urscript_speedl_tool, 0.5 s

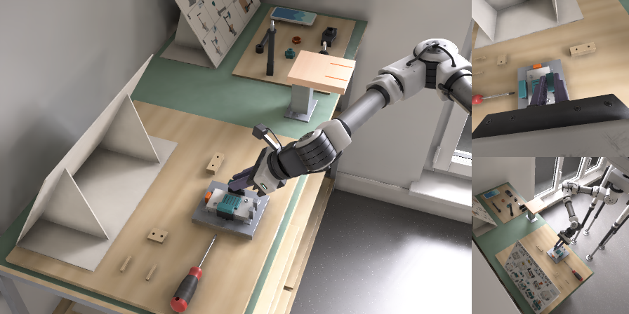R -2 911 859, -70 67 25, 35 1 94, 14. Base. Camera 1841, 0 70 72, 100 0 0

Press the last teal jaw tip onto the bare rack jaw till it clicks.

speedl(in_tool([-0.007, -0.002, 0.005, -0.02, -0.02, 0.01]), a=5)
rq_move(254)
set_base([0.000, 0.000, 0.000])
